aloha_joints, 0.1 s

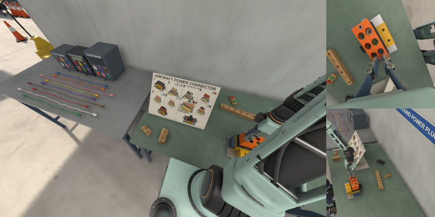R joints 8 15 -25 128 9 38 -114, 344 -189 155, 1 -2 -100, -96 26 -1, 17. Torso joints 412. Base. Camera -11 159 699, 55 20 -81, 33 -94 0
[0.140, 0.262, -0.430, 2.232, 0.156, 0.662, -1.984, 0.12, 0.412, 0.000, 0.000, 0.000]

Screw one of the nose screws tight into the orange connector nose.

[0.144, 0.260, -0.429, 2.235, 0.162, 0.659, -1.992, 0.12, 0.412, 0.000, 0.000, 0.000]
